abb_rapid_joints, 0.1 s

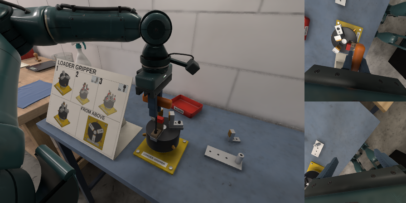R joints 131 50 -110 123 118 -88 107, 346 -186 217, 0 -1 -100, -63 -77 0, 110. L joints 132 52 -115 115 116 -89 -28, 388 221 220, 0 -1 -100, -100 -10 0, 18. Torso joints 380. Base. Head 33 33. Camera 104 48 467, 70 45 -55, 54 -84 0
T_ROB_R: MoveAbsJ [130.8,50.2,-109.6,123.2,117.6,-87.8,107.1], vmax, fine, tool0;
T_ROB_R: g_MoveTo 110.0;
T_ROB_L: MoveAbsJ [131.7,52.4,-114.7,114.5,116.3,-88.5,-28.0], vmax, fine, tool0;
T_ROB_L: g_MoveTo 17.6;
Set_torso [379.6];
Set_base [0.0,0.0,0.0];
Set_head [32.8,33.4];

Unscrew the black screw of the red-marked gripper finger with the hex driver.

T_ROB_R: MoveAbsJ [130.8,50.2,-109.5,123.0,117.7,-87.9,107.0], vmax, fine, tool0;
T_ROB_L: MoveAbsJ [134.7,51.5,-118.8,114.8,117.7,-86.2,2.0], vmax, fine, tool0;
T_ROB_L: g_MoveTo 0.3;
Set_torso [378.5];
